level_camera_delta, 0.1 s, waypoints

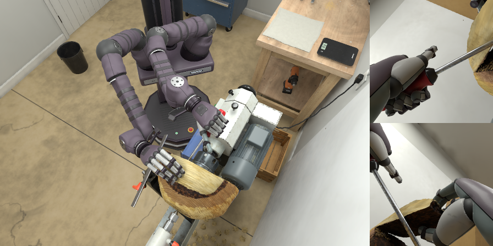R -41 767 235, 77 19 -61, 10 -98 -18, 24, tips 17 20 139, 19 61 141, 5 57 140, -12 54 136, -28 56 121. L 113 755 343, 70 58 -42, -18 71 68, 0, tips 70 -110 88, 21 -21 65, 5 -25 55, -11 -25 52, -26 -24 63. Camera 2053, -3 88 48, 100 3 0

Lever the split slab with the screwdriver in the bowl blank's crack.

R496495497500500500485t502540485i499475489m501490496r500500500 L497498499502497498500t502501502i501495499m500496502r500499496l500497497
